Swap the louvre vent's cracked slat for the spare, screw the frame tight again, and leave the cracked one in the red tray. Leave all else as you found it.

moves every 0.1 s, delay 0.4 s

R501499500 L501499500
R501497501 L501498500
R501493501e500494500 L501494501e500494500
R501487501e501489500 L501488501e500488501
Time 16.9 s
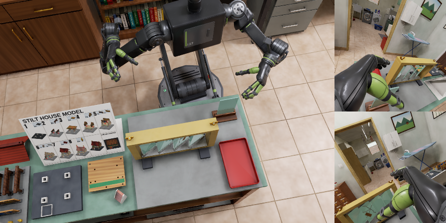C564 R441741422568535436444469423096t515488623i521606624m504606625r487607622l472604602e401805476 L565760411415550486489508599096t515512623i521394624m504394625r487393622l472396602e625803477

R501482500e501483501 L501482501e500483501
R501478500e499479500 L501478500e500479500
R501473500e497473498 L501473500e500475497
R501473501e497474498 L501474501e500476498
R501477501e499478500 L501478501e500479500
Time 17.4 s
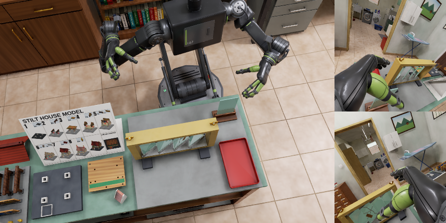C564 R441736422568535436444469423096t515488623i521606624m504606625r487607622l472604602e400800476 L565755411415550486489508599096t515512623i521394624m504394625r487393622l472396602e625798477

R502479501e500480500 L501480501e500480501
R502479501e500480500 L502479500e500480500
R501480501e501481500 L502480500e500481501
R501479501e501481500 L501480501e500480501
R501477501e500478500 L501478501e500478500
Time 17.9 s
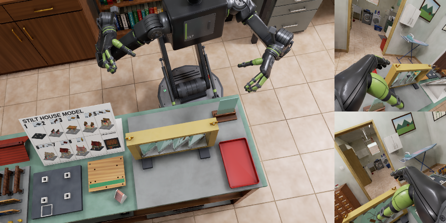C564 R441723422568535436444469423096t515488623i521606624m504606625r487607622l472604602e400787476 L565742411415550486489508599096t515512623i521394624m504394625r487393622l472396602e625785477

R501477501e499478500 L501477501e500478500
R501478501e500480500 L501478501e500479500
R501478501e500479500 L501478501e500479500
R501479501e501481500 L501480501e500480501
R501478501e500480500 L501479501e500480500
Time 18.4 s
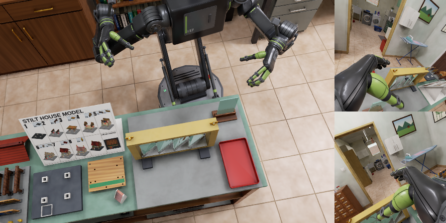C564 R441711422568535436444469423096t515488623i521606624m504606625r487607622l472604602e400775476 L565730411415550486489508599096t515512623i521394624m504394625r487393622l472396602e625774477

R501479501e500480500 L501479501e500480500
R501480501e501482501 L501480501e500481500
R501484501e503486502 L501484502e500484503
R501489502e504491502 L501489502e500489503
R501494502e502496501 Le500495502
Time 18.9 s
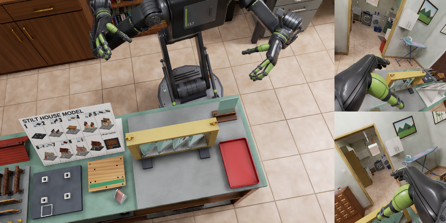C564 R441700422568535436444469423096t515488623i521606624m504606625r487607622l472604602e400764476 L565719411415550486489508599096t515512623i521394624m504394625r487393622l472396602e625762476

hold
L500498502
hold
hold
hold
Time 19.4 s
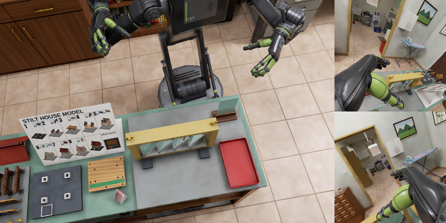C564 R441695422568535436444469423096t515488623i521606624m504606625r487607622l472604602e401760476 L566715411415550487489508599096t515512623i521394624m504394625r487393622l472396602e625758478

B501494498
B503484493
B505472487
B507461483
B509453480
B509449477
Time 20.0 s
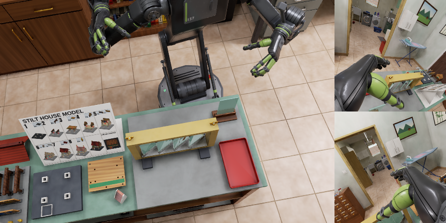C564 R440695422568535435444468424096t515488623i521606624m504606625r487607622l472604602e397760476 L565714410414550487489508599096t515512623i521394624m504394625r487393622l472396602e622757475

B509447476
B509449478
B508454480
B506462483
B505472487
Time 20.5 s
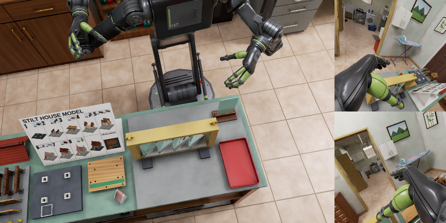C564 R410695416563535431438469428096t515488623i521606624m504606625r487607622l472604602e371760474 L533715396414550493497508600096t515512623i521394624m504394625r487393622l472396602e595757456

B503484493
hold
hold
hold
hold
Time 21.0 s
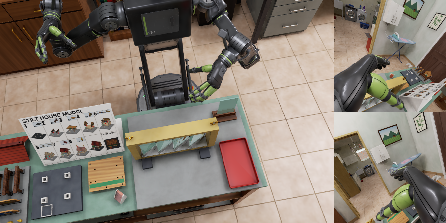C564 R384695414559535427433469432096t515488623i521606624m504606625r487607622l472604602e352759474 L506714386414550499503508600096t515512623i521394624m504394625r487393622l472396602e576758444

hold
hold
hold
hold
hold
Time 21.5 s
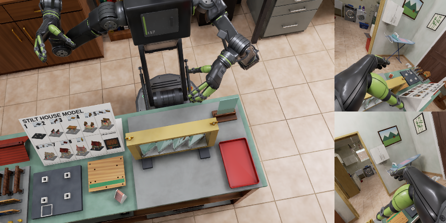C564 R386695415558535427434468432096t515488623i521606624m504606625r487607622l472604602e353760474 L507714386413550499503508600096t515512623i521394624m504394625r487393622l472396602e575757443

R509497485498492497500t500509501i500491501m500491500r500491500l500493504 L506502500500499496500t500491501i500509501m500509500r500510500l500507504
R515495467496483495500t500512501i500488501m500488500r500488500l500491505 L509506497501498491500t500489501i500512501m500512500r500512500l500509505
R519496458495479494500t500514501i500487500m500488500r500488500l501491504 L510508495501498489500t500486501i500513500m500512500r500512500l501509504
R522497456494478495500t500512500i500489500m500488500r500488500l501490504 L511509495501497489500t500488500i500511500m500512500r500512500l501510504
R525498452492477496500t500512500i500488500m500488500r500488500l500492502 L513510495501497488500t500488500i500512500m500512500r500512500l500508502
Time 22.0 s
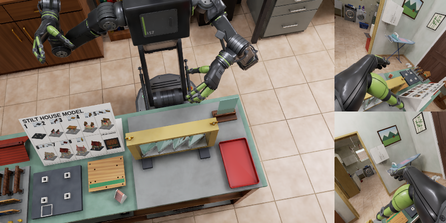C564 R385695414560534427434469431096t515488623i521605624m504606625r487606622l472604602e353760474 L507715386414551499503508600096t515512623i521395624m504394625r487394622l472396602e576757443

R528500449491477497500t500512500i500488500m500488500r500488500l500484501 L514512495501497486500t500488500i500512500m500512500r500512500l500516501
R527503453492480500500t500511500i500488500m500488500r500488500e493480483 L513512495501497487500t500488500i500512500m500512500r500512500
R525506458492484502500t500510500i500488500m500488500r500488500l500489500e493477482 L512511496501497489500t500490500i500512500m500512500r500512500l500511500
R524508461492486504500t500509500i500488500m500488500r500488500l500488500e498480474 L511510497501498489500t500491500i500512500m500512500r500512500l500512500
R526513462492488508500t500509500i500488500m500488500r500488500l500488500e504486467 L512512496500497488500t500491500i500512500m500512500r500512500l500512500
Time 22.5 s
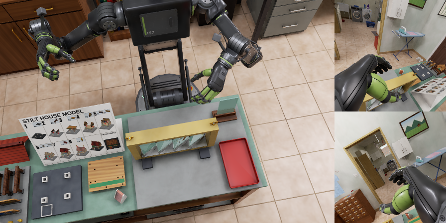C564 R398693390587522456465465413060t515509624i521583625m504585625r488585622l473587609e353758467 L513721383427568496500506600060t515491624i521417625m504415625r488415622l473413609e580751443

R529519461492490512500t500510500i500495500m500489500r500489500l500493500 L512514495500497487500t500490500i500505500m500511500r500510500l500507500
R532525462493492516500t500510500i500494500m500494500r500494500l500495500 L513516495501497487500t500490500i500506500m500506500r500505500l500505500
R538537466495496526500t500505500m500496500r500497500 L515519494502497485500t500495500m500503500r500503500
R541549472498501535500i500499500m500499500 L516522493501496483500i500501500
R537553484503506538500t501507498i500495499m500497499 L516523494501496483500t500493498i500505499m500503499
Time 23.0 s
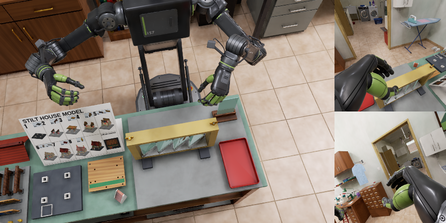C564 R412699367594527479495451413025t515525625i521564626m504566626r487566622l472566609e353748451 L520729379445583494495505600025t515475625i521436626m504434626r487434622l472434609e582747443

R531553494506509538500t500502500i500499500m500500499 L515523495501496484500t500498500i500501500m500501500
R524549500508511536500 L514522495501497485500
R520544503509512532500i500502500m500501500 L512520495501497487500i500498500
R517538504509512528500 L510519495501497488500
R515535506510511525500 L509517495501497489500
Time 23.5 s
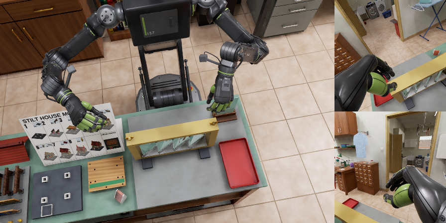C564 R431725352566573482524456413010t516535624i521559625m504560625r487561622l472563609e359741436 L528741375472596494490504599010t515465624i521441625m504440625r488439622l472437609e583745443

R512532507510510522500 L508515496500498491500
R510526507509509519500 L507513498500499492500
R506514505505505511500 L504508500
hold
hold
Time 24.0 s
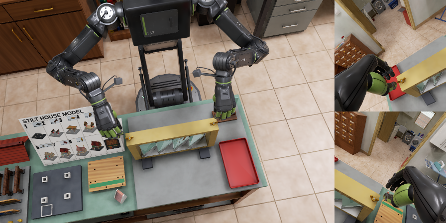C564 R439749354515598489521486403012t515533625i521560625m504561625r487561622l472563609e371739422 L535752371495600495485505599012t515467625i521440625m504440626r488439622l472437609e583745443

hold
hold
hold
R500498501 L501498501
L500498502
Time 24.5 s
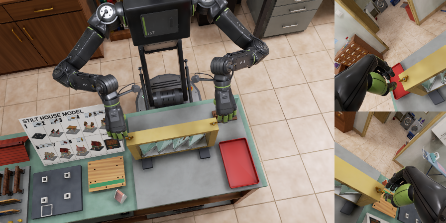C564 R440755356501600495516495401012t515533625i521560625m504561625r487561622l472563609e375739419 L537755371501600495485505599012t515467625i521440625m504440626r488439622l472437609e583745443

R500498502 L500498502
hold
hold
R503505497506503501500 L496505498506501500500
R507511494512505502500 L491511495513503501500
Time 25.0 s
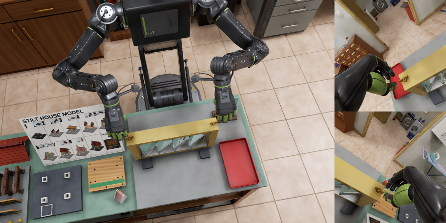C564 R440755356501600495516495401012t515533625i521560625m504561625r487561622l472563609e375739419 L537755371500600495485505599012t515467625i521440625m504440626r488439622l472437609e583745443

R509514492515505503500 L488514493515505502500
R508514493514505502500 L489513494514505502500
R504512497508504501500 L494512498508503500500
R501511502 L498510501
R500510503 L500510503
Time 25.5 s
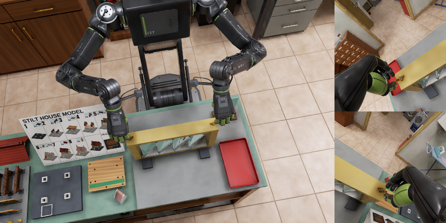C564 R443759354499600510510510401012t515533625i521560625m504561625r487561622l472563609e382739414 L533759369499599510489490599012t515467625i521440625m504440626r488439622l472437609e578744439

R500509502500496500500 L500509502500496500500
R500505502500478500500 L501506500500478500500
R501501502500458500500 L501501500500458500500e486498489
R501499502500448499500 L500499501500449500500e487484485
R500498503500447499500 L501498501500447500500e489472484
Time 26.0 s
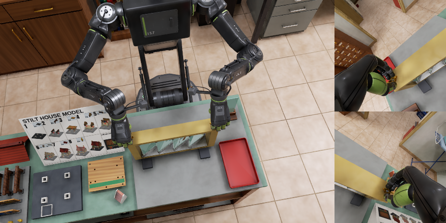C564 R444765353498598517509517402012t515533625i521560625m504561625r487561622l472563609e385741413 L532765369499598517490483598012t515467625i521440625m504440626r488439622l472437609e575746437

R499497504500447499500i500499500 L502498502500447500500e490462484
R500498504500447499500 L502498503500447500500m500503498e489451484
R500498504499447499500i500496500 L503498504500446500500e486449486
R499498505499446499500i500495499 L502497504499446500500m500504498
R498498504500446499500 L501497503500447500500
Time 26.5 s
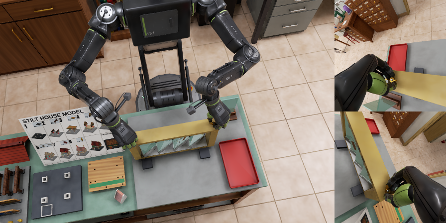C564 R443766353485598510583518447013t515533625i521563626m504561625r487561622l472563609e383740414 L532766368485598510417482553013t515467625i521440625m504437626r488439622l472437609e570736430

R499497503500454500500 L500497503500455500500e477469491
R500491501500493500500i500496499 L499489501499493500500m500504499e491455501
R500484501500534500500 L498481500499534500500e505449511
R499484502500553500500i500497499 L498482502500553500500m500504499e515464515
R500485500499557500500i500499500 L498485502501556499500m500501500e522482516
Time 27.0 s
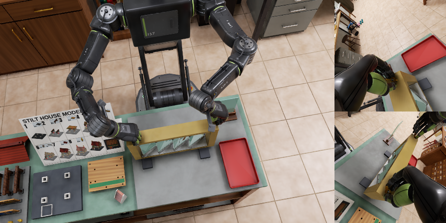C564 R443766354484599493591517538013t515533625i521561626m504561625r487561622l472563609e395735407 L533766368484599494409483462013t515467625i521440625m504438625r488439622l472437609e560715424

R501493499499557500500i500502500 L500493501500556499500m500498501e527497516
R502498498500556500500 L501499500499556499500e530505517
R501499499499556499500i500502500 L501501501499556499500
R500498500498557499500 L500499502498556499500
R499499501498557500500 L500499503498556499500e528511520
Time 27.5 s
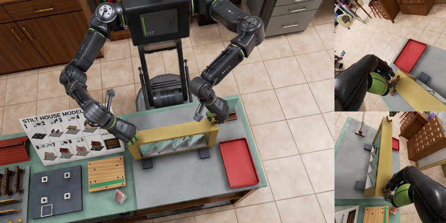C564 R443759354485599507587517454011t515533625i521558625m504561625r487561622l472563609e384736413 L532759369486599508412484545011t515467625i521440625m504441625r488439622l472437609e570698432

R499499502498556500500 L501499503497556499500
R499499502497553500500 L502499502497553500500
R500499502498549501500e522492487 L502500501498548501500
R501499502499547502500e520476486 L502499500498546502500
R500499503499546502500e521469486 L502499500497545502500
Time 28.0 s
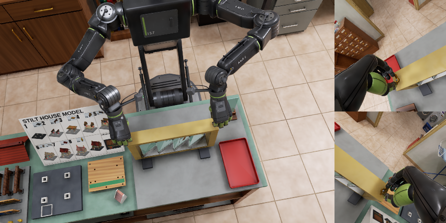C564 R443759353499599513503513401012t515533625i521560625m504561625r487561622l472563609e384737413 L532759369501599513496487599012t515467625i521440625m504440625r488439622l472437609e585704443

R500499504498545503500e523464487 L502499500497545502500e497527492
R501499504499546503500e529453488 L501499500498547502500e488538482
R501498503499549504500e535449491 L500501500499549502500
R502498502499552504500 L500502499499552503500
R503498502499553505500 L499500498499553504500
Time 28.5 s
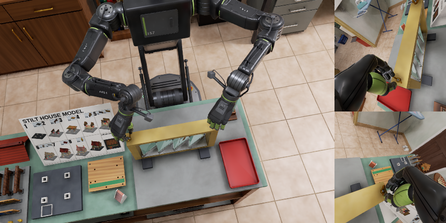C564 R443760354506600506424508435012t515533625i521560625m504561625r487561622l472563609e394725406 L533759369506600505575492566012t515467625i521440625m504440625r488439622l472437609e589714445

R502497502499537504500 L498499499500537503500
L498498501500515501500
R498499503500502500500
hold
hold
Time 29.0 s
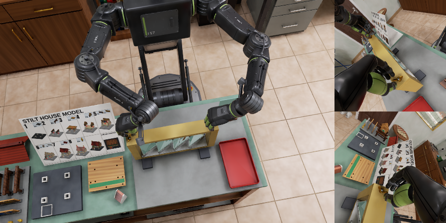C564 R445759354501600500401501517012t515533625i521560625m504561625r487561622l472563609e415704403 L533760367501600500599499485012t515467625i521440625m504440625r488439622l472437609e574722431

hold
R500501500e504499500
R499501501501500500500 L499500500
R499500502
L499499502
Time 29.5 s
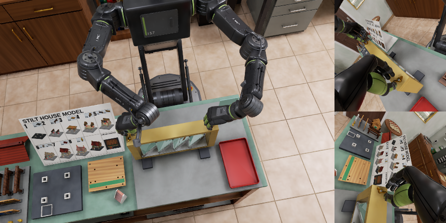C564 R444759355501600500402501519012t515533625i521560625m504561625r487561622l472563609e415704403 L533759367501600500598499482012t515467625i521440625m504440625r488439622l472437609e573722431

hold
hold
R494505497498495491500e485494503 L497504506498498491500
R490511494497491484500e470495505 L494510510497497484500
R491513497498494488500e477503503 L494513508498498488500
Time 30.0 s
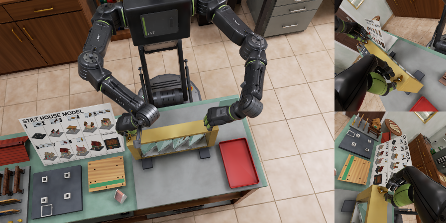C564 R444759355501600501402501519012t515533625i521560625m504561625r487561622l472563609e416704403 L533759367501600500598499482012t515467625i521440625m504440625r488439622l472437609e573722431

R496513499499494495500e492506500 L496513503499495496500
R501508499500477499500e491501502 L500509500500476500500
R504502500500457499500e482496505 L503503500500456500500
R504499502500448499500e475495508 L502498500500447500500
R502499502500447499500e471502509 L500497501499447501500
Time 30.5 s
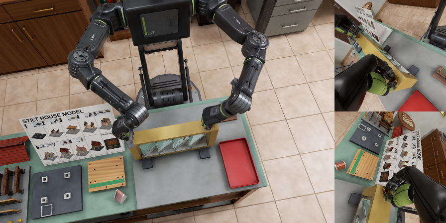C564 R442765352517598499402517508012t515533625i521560625m504560625r487561622l472563609e406703405 L532765369517598497598482488012t515467625i521440625m504440625r488439622l472437609e575722432

R501499501500448499500i500498500 L500498500499448501500
R502500501499450499500 L501499499500448500500
R504500502499450499500i500496500 L501499499500449500500m500504498
R504500503500450499500i500496499e476506511 L502499499499449501500m500505498
R503500504500450499500i500495499e480506510 L502499500500449501500
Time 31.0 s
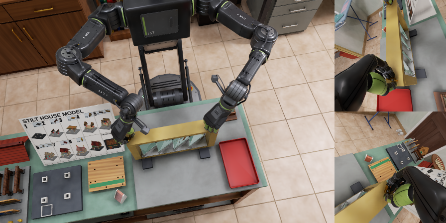C564 R443766353511598514434518427013t515533625i521563626m504560625r487561622l472563609e392702409 L532766369513598512569482570014t515467625i521439625m504437626r488439622l472437609e586720441

R503500504500450499500 L501498501500449500500t500499499m500505498
R502499504500450499500 L501498501500449500500
R501499504501451499500i500495498 L501498502500450500500
R500499504501452499500 L501498502500451500500m500505498e476495482
R500499504500452499500 L501499502500451500500
